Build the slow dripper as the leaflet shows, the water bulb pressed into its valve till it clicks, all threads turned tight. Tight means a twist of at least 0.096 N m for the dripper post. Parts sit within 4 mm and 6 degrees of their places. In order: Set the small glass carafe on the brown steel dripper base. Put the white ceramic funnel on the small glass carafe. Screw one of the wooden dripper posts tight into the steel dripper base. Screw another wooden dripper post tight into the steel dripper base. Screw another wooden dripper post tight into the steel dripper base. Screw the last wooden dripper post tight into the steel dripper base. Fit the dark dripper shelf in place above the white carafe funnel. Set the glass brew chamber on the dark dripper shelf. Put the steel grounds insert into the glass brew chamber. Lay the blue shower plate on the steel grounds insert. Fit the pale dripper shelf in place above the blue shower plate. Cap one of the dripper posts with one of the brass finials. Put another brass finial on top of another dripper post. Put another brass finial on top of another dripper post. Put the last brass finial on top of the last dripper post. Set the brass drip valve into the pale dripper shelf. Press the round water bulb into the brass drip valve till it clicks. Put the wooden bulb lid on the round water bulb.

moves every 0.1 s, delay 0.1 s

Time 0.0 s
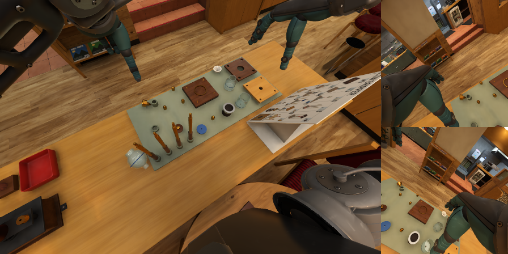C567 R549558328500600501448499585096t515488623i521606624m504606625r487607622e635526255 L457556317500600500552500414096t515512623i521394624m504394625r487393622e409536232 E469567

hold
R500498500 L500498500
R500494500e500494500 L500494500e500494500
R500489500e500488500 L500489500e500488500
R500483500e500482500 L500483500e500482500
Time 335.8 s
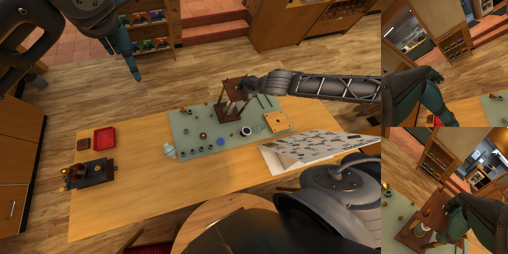C567 R567633349507600504477498597043t514517624i523575625m506575625r490543556e640551277 L462559320500600500551500414096t515512623i521394624m504394625r487393622e413539236 E469567

R500519500
R500519500
R500519500
R500519500
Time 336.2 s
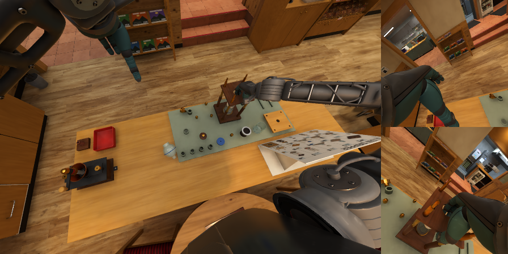C567 R566641349507600504477498597043t515517624i523575625m506575625r490543556e639555280 L462559320500600500551500414096t515512623i521394624m504394625r487393622e412539236 E469567

R500519500
R500519501
R500519500
R500519500
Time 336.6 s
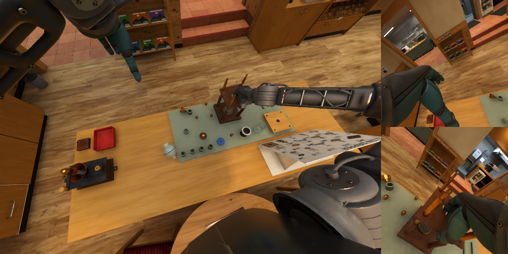C567 R566649349507600504477498597043t515517624i523575625m506575625r490543556e638559282 L462559320500600500551500414096t515512623i521394624m504394625r487393622e413539236 E469567

R500518500
R500516500
R500514500
R500510500
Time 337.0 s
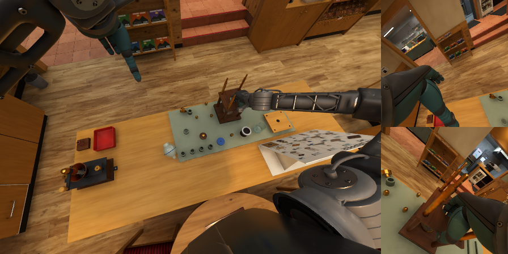C567 R567657349507600504477498597043t514517624i523575625m506575625r490543556e637564284 L462559320500600500551500414096t515512623i521394624m504394625r487393622e413539236 E469567

R500507500
R500505501
R500504501
hold
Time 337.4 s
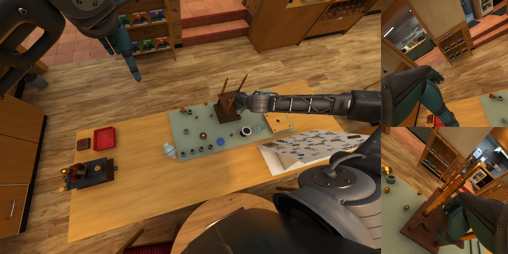C567 R567661350507600504477498597043t515516624i523575625m506575625r490543556e637566285 L462559320500600500551500414096t515512623i521394624m504394625r487393622e413539236 E469567

R501501500
hold
hold
R500501500500499499500t500510499i499494499m500495499
Rt501500500i500499500m500499500
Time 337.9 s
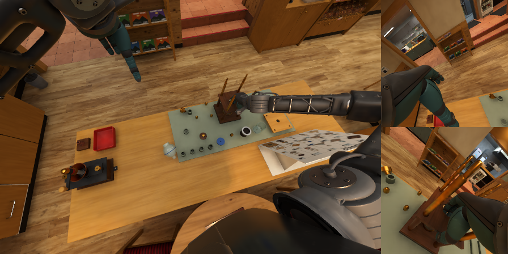C567 R567661350507600504477498597043t515516624i523575625m506575625r490543556e637566285 L462559320500600500551500414096t515512623i521394624m504394625r487393622e412539236 E469567

Rt500498500i500502500m500502500
Rt500497500i500505500m500504500
R500496499t500494500i500509500m500509500r500499502
R500490500t500494500r500499505
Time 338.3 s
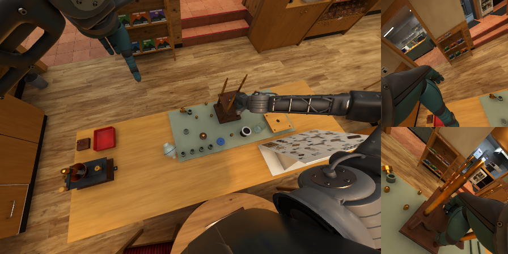C567 R567661350508600504476498597050t515513624i523578625m506578625r490543556e637567285 L462559320500600500551500414096t515512623i521394624m504394625r487393622e412539236 E469567

R500487500t500497500r500499505
R500489500r500499506
R500494500r500499505
Rr500499504
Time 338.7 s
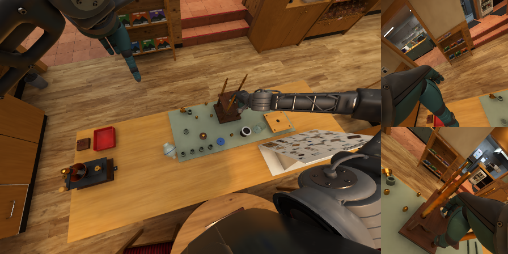C567 R567657349508600504476498597060t515509624i523584625m506584625r490541563e637564284 L462559320500600500551500414096t515512623i521394624m504394625r487393622e412539236 E469567

hold
R500500500r500500501
R500498500500501500500t500495500i500506500m500506500
R499487500500503500500
R499473499500505500500
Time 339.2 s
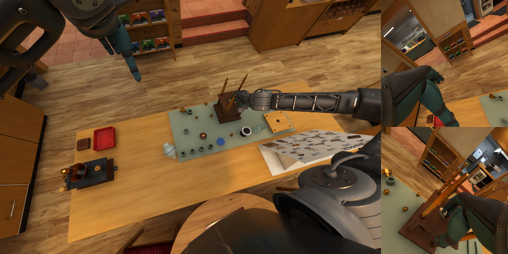C567 R567656350508600504476498597063t515508624i523586625m506586625r490540566e638563284 L462559320500600500551500414096t515512623i521394624m504394625r487393622e413539236 E469567

R498459497500507500500t500498500
R496451494500509500500
R494448491500511500500
R493449489500512500500
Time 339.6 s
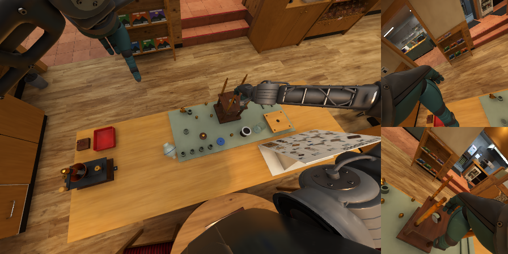C567 R566641348508600503486498599071t515504624i523590625m506590625r490540566e639557281 L462559320500600500551500414096t515512623i521394624m504394625r487393622e412539236 E469567

R495455488499513500500
R496464488499513500500
R498480487500514500500
R500497485500514500500
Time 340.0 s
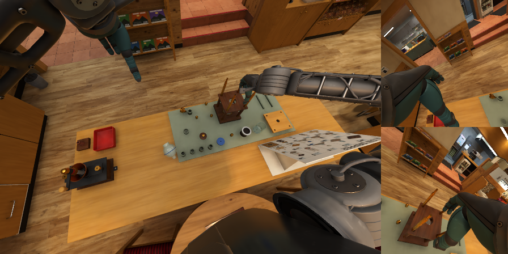C567 R564622343508600501505498600072t515503624i523590625m506590625r490540566e639554279 L462559320500600500551500414096t515512623i521394624m504394625r487393622e412539236 E469567

R504518484500515500500
R507534483499515500500
R508545483499515500500
R510549483500514500500
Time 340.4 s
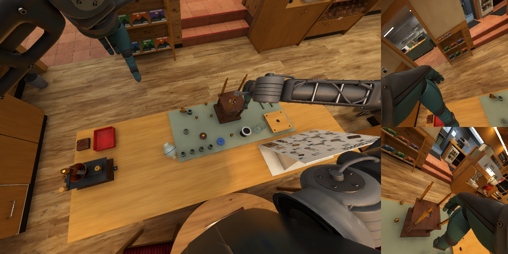C567 R565627336508600499526499596072t515503624i523590625m506590625r490540566e638558282 L462559320500600500551500414096t515512623i521394624m504394625r487393622e412539236 E469567

R513549484500515500500
R518547484500516500500
R527542487500517500500
R537534490500518499500
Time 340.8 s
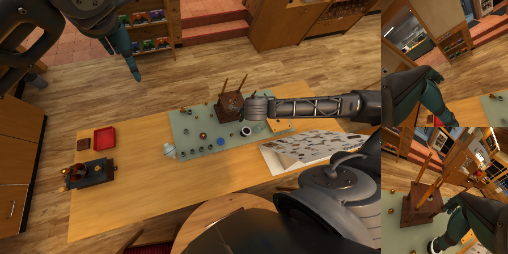C567 R570648329507600497547499588072t515503624i523590625m506590625r490540566e637566286 L462559320500600500551500414096t515512623i521394624m504394625r487393622e413539236 E469567

R546523494500518500500
R551514497500517500500
R554507500500516500500
R552505501499516500500e504474486
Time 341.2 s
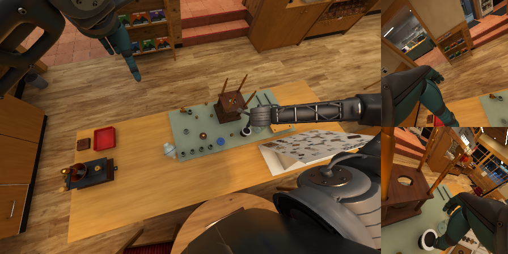C567 R588659326506600495568499573072t515503624i523590625m506590625r490540566e638559283 L462559320500600500551500414096t515512623i521394624m504394625r487393622e413539236 E469567

R544508501500515500500e503486490
R533514500500514500500
R519520500500511500500
R509522500500509500500
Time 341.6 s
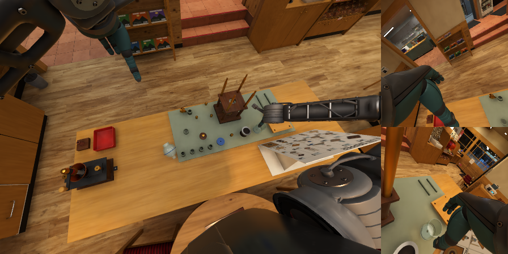C567 R607663326504600494583500556072t515503624i523590625m506590625r490540566e639553279 L462559320500600500550500414096t515512623i521394624m504394625r487393622e412539236 E469567

R502515500
R500506500500502499500
hold
hold
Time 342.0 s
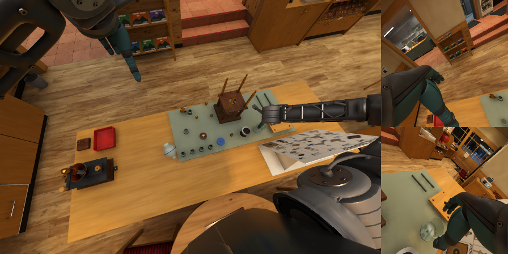C567 R609669326504600494587500549072t515503624i523590625m506590625r490540566e639558281 L462559320500600500551500414096t515512623i521394624m504394625r487393622e412539236 E469567

hold
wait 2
R500500501497500499500
R500500502494500497500
R499500502491500495500
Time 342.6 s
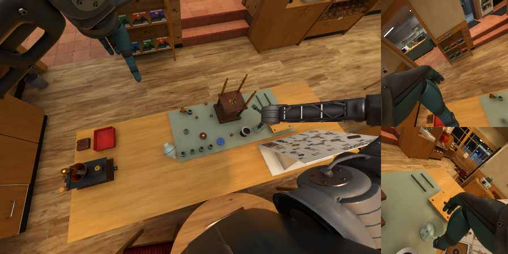C567 R610669326505600492587500549072t515503624i523590625m506590625r490540566e639558281 L462559320500600500551500414096t515512623i521394624m504394625r487393622e412539236 E469567

R498500501489500494500
R498500501490500495500
R499500501493500496500
hold
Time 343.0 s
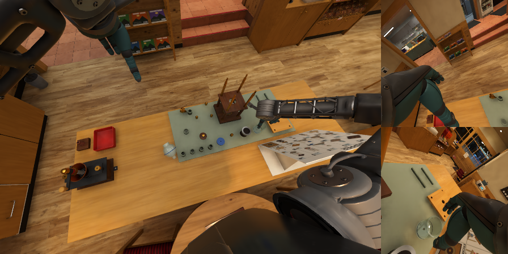C567 R609669326512597478587500549072t515503624i523590625m506590625r490540566e638564284 L462559320500600500551500414096t515512623i521394624m504394625r487393622e412539236 E469567

R500500500499500499500
hold
hold
hold
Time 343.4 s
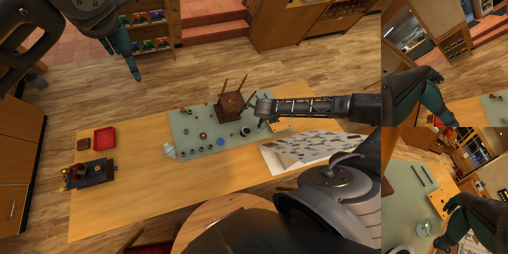C567 R609669326514596475587500549072t515503624i523590625m506590625r490540566e637565284 L462559320500600500551500414096t515512623i521394624m504394625r487393622e412539236 E469567

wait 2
R500511500
R500522500
R500527499
R500523500
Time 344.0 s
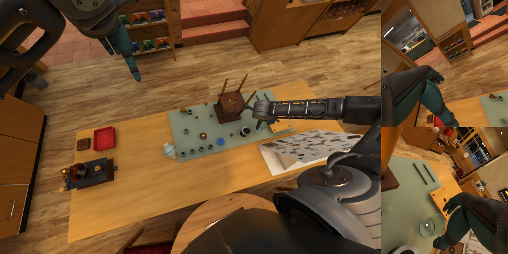C567 R609675326514596475587500549072t515503624i523590625m506590625r490540566e637569285 L462559320500600500551500414096t515512623i521394624m504394625r487393622e412539236 E469567

R500514500
hold
hold
hold
Rt500506500i500495500m500495500
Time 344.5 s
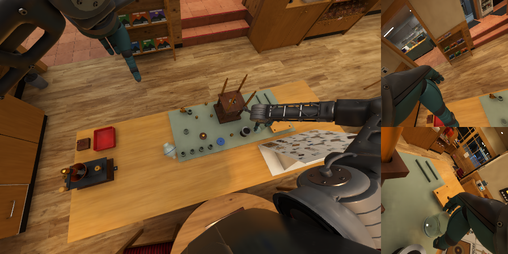C567 R609680326514596475587500549072t515503624i523590625m506590625r490540566e636573287 L462559320500600500551500414096t515512623i521394624m504394625r487393622e412539236 E469567

hold
Rt500506500i500495500m500495500
Rt500505500i500495500m500495500
Rt500505500i500495500m500495500
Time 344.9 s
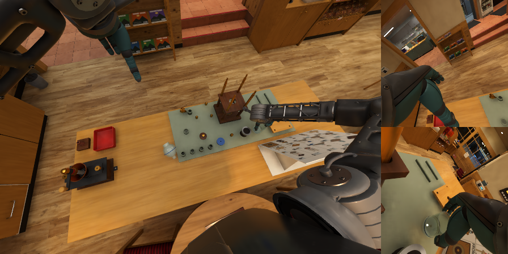C567 R609680326514596475587500549060t515509624i523585625m506585625r490540566e636573287 L462559320500600500551500414096t515512623i521394624m504394625r487393622e412539236 E469567

Rt500504500i500495500m500495500
Rt500504500i500495500m500495500
Rt500499500i501500500m500495500
Rm500499500
Rt501506500i500498500m500499500
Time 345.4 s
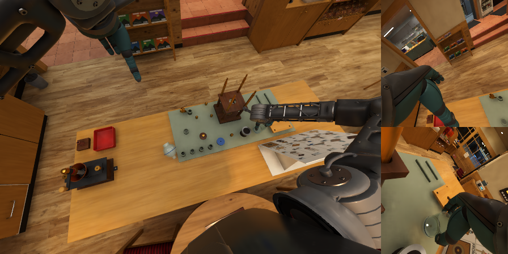C567 R609680326514596475587500549052t515512624i524580625m506578625r490540566e636573287 L462559320500600500551500414096t515512623i521394624m504394625r487393622e412539236 E469567

Rt501513499i499494499m500497499r500500497
Rt501517498i499492499m500494498
Rt501514498r500500497
Rt501515498i499492499m500493499r500500497
R500492501
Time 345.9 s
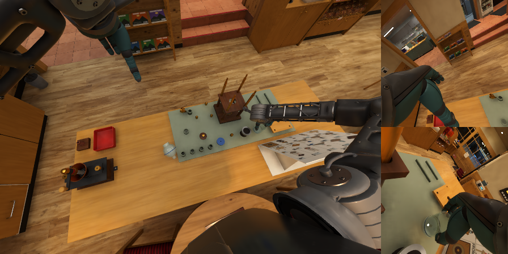C567 R609680326514596475587500549049t515514624i524579625m506578625r490540563e636573287 L462559320500600500551500414096t515512623i521394624m504394625r487393622e412539236 E469567

R500478501r500500497
R498464506
R493454514500499500500t500515498r500501497
R490451523500497500500
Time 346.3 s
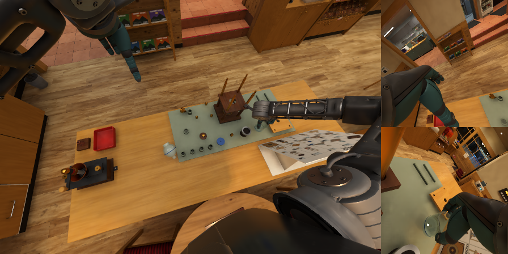C567 R609671327514596476587500549049t515514624i524579625m506578625r490541559e637568285 L462559320500600500551500414096t515512623i521394624m504394625r487393622e413539236 E469567

R489454532500497500500
R495460539500497500500r500501498
R503466544500496500500
R511470546500496500500
